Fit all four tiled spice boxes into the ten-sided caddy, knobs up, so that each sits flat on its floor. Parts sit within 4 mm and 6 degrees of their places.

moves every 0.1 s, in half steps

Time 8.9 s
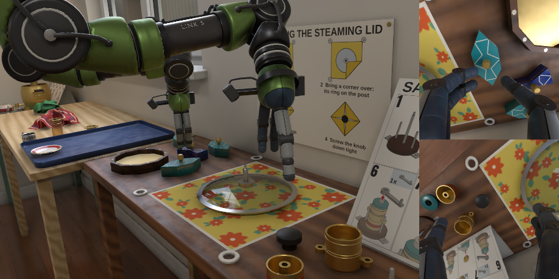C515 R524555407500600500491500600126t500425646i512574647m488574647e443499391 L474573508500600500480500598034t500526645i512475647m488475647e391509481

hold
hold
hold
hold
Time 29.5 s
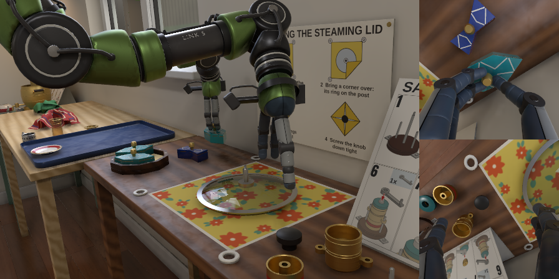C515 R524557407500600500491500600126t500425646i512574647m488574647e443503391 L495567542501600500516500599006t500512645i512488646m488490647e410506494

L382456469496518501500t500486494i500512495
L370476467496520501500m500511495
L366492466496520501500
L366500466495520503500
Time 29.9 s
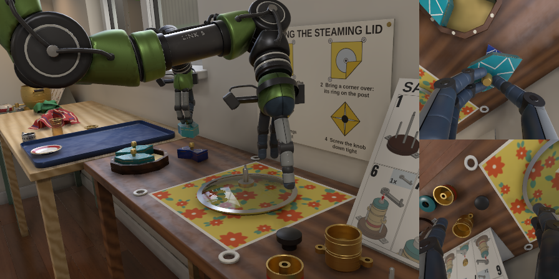C515 R524557407500600500491500600126t500425646i512574647m488574647e443503391 L476562538500600498526502597005t500511645i512488646m488490646e389513487

L370510467495520503500
L380520469495518503500
L407532476498512502500
L440538483
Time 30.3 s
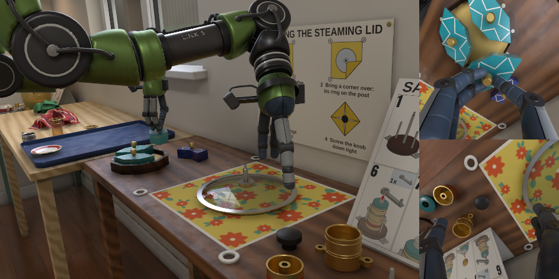C515 R524557407500600500491500600126t500425646i512574647m488574647e443503391 L453565532499600495538505593005t500511645i512488646m488490646e370516479

L469528492
hold
L496504499
hold
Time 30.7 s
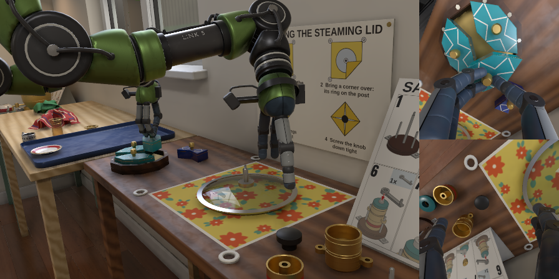C515 R524557407500600500491500600126t500425646i512574647m488574647e443503391 L449569531498600495538505592005t500511645i512488646m488490646e366516477

hold
hold
L500500500502500498500
L502504502
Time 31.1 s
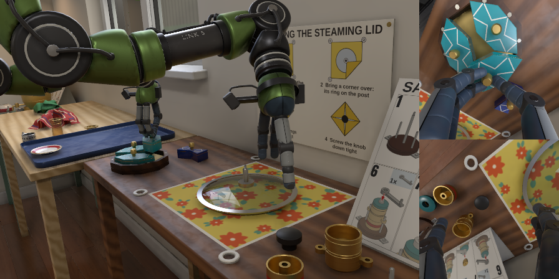C515 R524557407500600500491500600126t500425646i512574647m488574647e443503391 L449569531499600496538504592005t500511645i512488646m488490646e366516477

L502508502502500498500
L500510502
L500510500
L498512500
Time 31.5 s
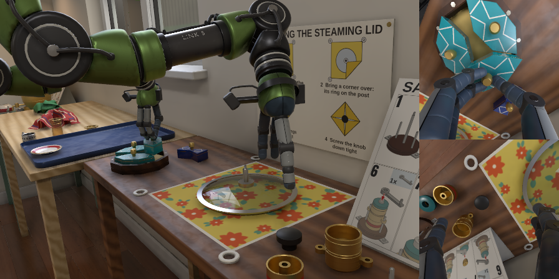C515 R524557407500600500491500600126t500425646i512574647m488574647e443503391 L449571531499600497538503592005t500511645i512488646m488490646e366516477

L498512498
L498512500
L498510500
L498510500
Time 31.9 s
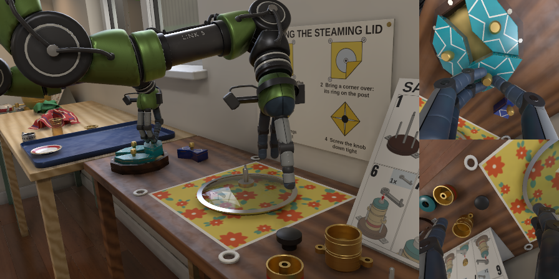C515 R524557407500600500491500600126t500425646i512574647m488574647e443503391 L449574531499600497538503592005t500511645i512488646m488490646e366516477

L498510498
L498510498
L498510498
L498510500
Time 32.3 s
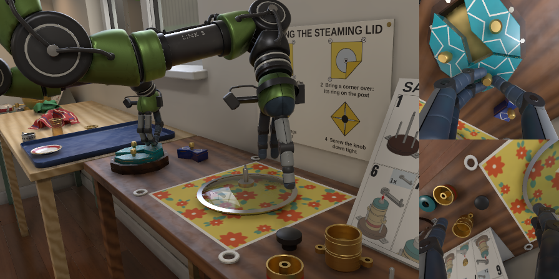C515 R524557407500600500491500600126t500425646i512574647m488574647e443503391 L449576531499600497538503592005t500511645i512488646m488490646e366516477

L498510500
L498510500t500487494i500513494
L498510500
L498510500
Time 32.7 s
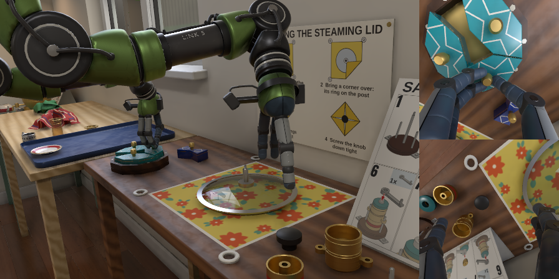C515 R524557407500600500491500600126t500425646i512574647m488574647e443503391 L449578531499600497538503592005t500512645i512488646m488491646e366516477

hold
hold
L498500498
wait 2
Lt500494497i500506497m500505498
L498496500t500499500i500500501m500500501
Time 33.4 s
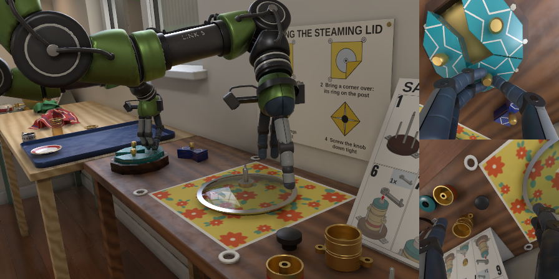C515 R524557407500600500491500600126t500425646i512574647m488574647e443503391 L449578531499600497538503592006t500512645i512488646m488490646e366516477

L498494500t500501500i500498500m500498500
L498490500t500502500i500497500m500497500
L500474498t500503499i500497499m500496499
L504456499502502498500t500508500i500492500m500490500
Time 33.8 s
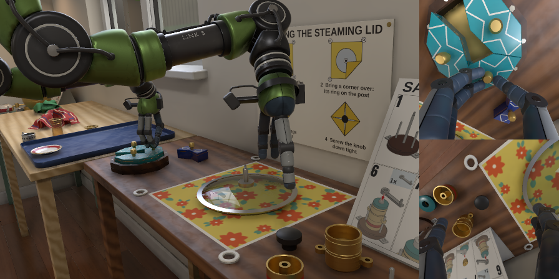C515 R524557407500600500491500600126t500425646i512574647m488574647e443503391 L449576531499600497538503592012t500515645i512484646m488487646e366516477

L524450503502508498500t500512500i500489500m500487500
L548454506502516498500i500492500
L579468512502522500500m500494500
L599484515502526500500
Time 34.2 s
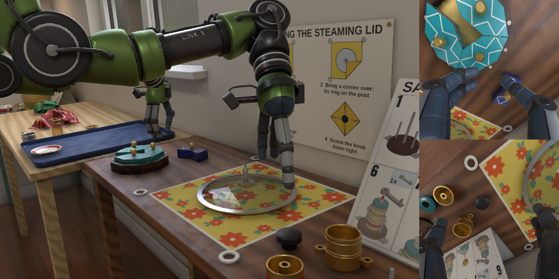C515 R524557406500600500491500600126t500425646i512574647m488574647e443503391 L459569533499600498547502588033t500526645i512476646m488475647e371516479

L607500516504528499500
L601514513502526498500
L576528510503520496500
L546536505502514498500
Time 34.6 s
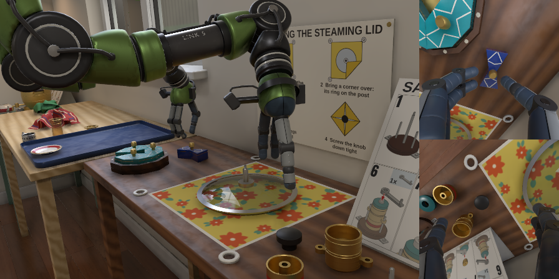C515 R524557407500600500491500600126t500425646i512574647m488574647e443503391 L475572535499600500559500580034t500526645i512475646m488475647e385514485

L520528502
hold
hold
hold
hold
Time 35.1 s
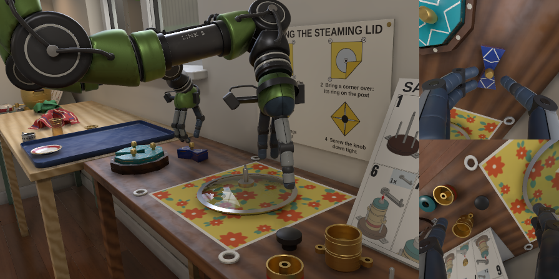C515 R524557407500600500491500600126t500425646i512574647m488574647e443503391 L477575535500600501561500579034t500526645i512475646m488475647e387514486

L498508500498500498500t500496500i500504500m500505500
L498516500
L498524500i500504500m500505500
L500526498t500496501i500504501m500505500
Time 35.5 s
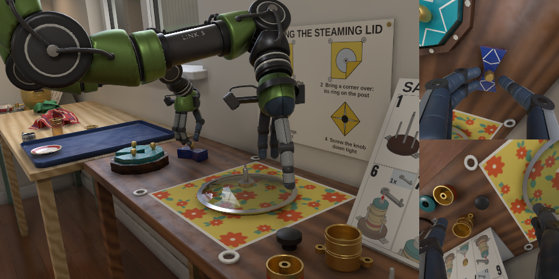C515 R524557407500600500491500600126t500425646i512574647m488574647e443503391 L477578535500600500561500579026t500523645i512479646m488480647e387514486

L500524498i500504501m500505500
L500518498t500496500i500505500m500505500
L498510500t500495500i500506500m500505500
Lt500495500i500506500m500505500
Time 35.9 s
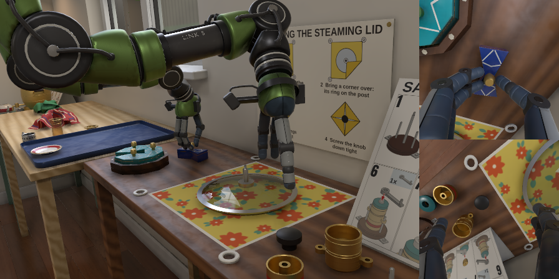C515 R524557407500600500491500600126t500425646i512574647m488574647e443503391 L477581535500600500561500579015t500518645i512485647m488485647e388514487

Lt500495500i500506500m500505500
Lt500497500i500506500m500505500
Lt500501500i500506500m500505500
Lt500497499i500503499m500502499
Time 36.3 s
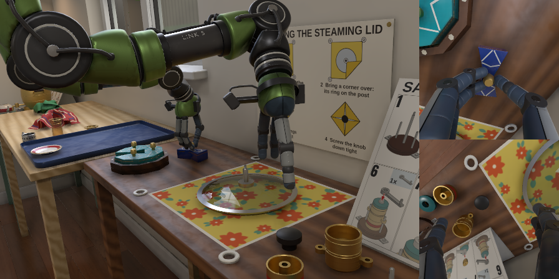C515 R524557407500600500491500600126t500425646i512574647m488574647e443503391 L477581535501600500561500579009t500516646i512490648m488490647e388514487

Lt500491496i500506497m500505497
Lt500484493i500509495m500508495
Lt500484493i500510495m500510496
Li500511495m500510496
